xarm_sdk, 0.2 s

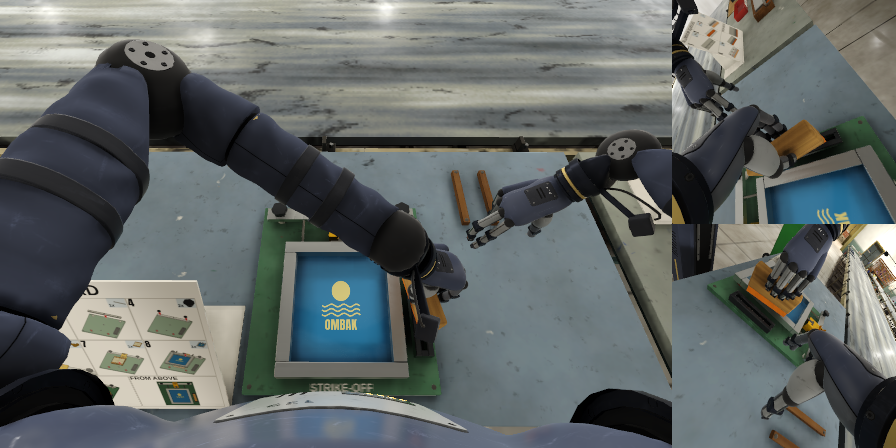R 426 -309 143, 0 0 -100, -17 98 0, 96, tips 15 -12 123, 24 106 124, 6 106 126, -10 40 66, -21 39 59. L 300 -148 146, -4 10 -99, -20 97 10, 22, tips 16 -28 124, 21 -65 125, 4 -65 125, -12 -65 122, -27 -64 109. Base. Head 2 60. Camera 117 2 704, 50 2 -87, 3 -100 0
right.set_servo_cartesian([425.6, -309.0, 142.8, 179.8, 0.0, -170.0])
right.set_gripper_position(850)
right.move_thumb(15.2, -12.2, 123.0)
right.move_index(24.0, 105.6, 124.3)
right.move_middle(6.1, 106.5, 125.6)
right.move_ring(-9.7, 40.4, 65.8)
right.move_little(-21.3, 38.9, 59.5)
left.set_servo_cartesian([299.9, -147.7, 145.8, 174.0, -0.9, -168.4])
left.set_gripper_position(196)
left.move_thumb(16.0, -28.3, 124.1)
left.move_index(21.2, -65.5, 125.2)
left.move_middle(4.3, -65.4, 125.0)
left.move_ring(-12.1, -64.9, 121.7)
left.move_little(-27.3, -64.0, 109.5)
base.move(0.0, 0.0, 0.0)
head.move(1.9, 59.9)

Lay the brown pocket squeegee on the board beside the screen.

right.set_servo_cartesian([425.7, -309.1, 142.9, 179.8, 0.1, -170.0])
right.move_thumb(15.7, -11.7, 123.2)
right.move_index(24.2, 106.0, 124.0)
right.move_middle(6.0, 106.7, 125.5)
right.move_little(-20.7, 38.9, 59.0)
left.set_servo_cartesian([287.6, -159.2, 132.6, 178.0, -1.0, -177.5])
left.set_gripper_position(67)
left.move_thumb(15.1, -57.8, 112.8)
left.move_index(20.4, -48.1, 119.2)
left.move_middle(4.9, -56.5, 121.9)
left.move_ring(-11.7, -60.5, 120.4)
left.move_little(-27.6, -63.2, 109.1)
head.move(1.7, 59.8)
